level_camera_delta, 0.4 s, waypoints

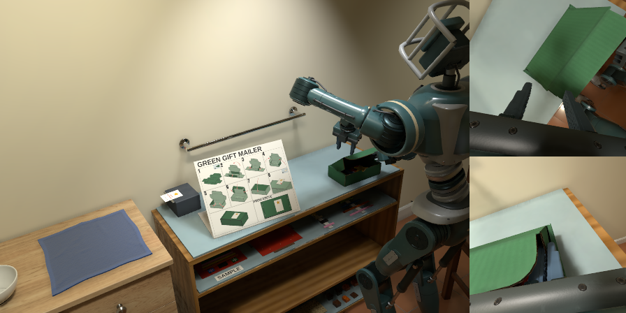R 576 911 1684, -37 49 79, 91 5 40, 2. L 420 822 1599, 4 95 32, 77 17 -62, 52. Base. Camera 1765, -3 46 89, 100 7 0

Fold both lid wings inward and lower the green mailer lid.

R500501500500500500501 L550510530465547513500 B500500500
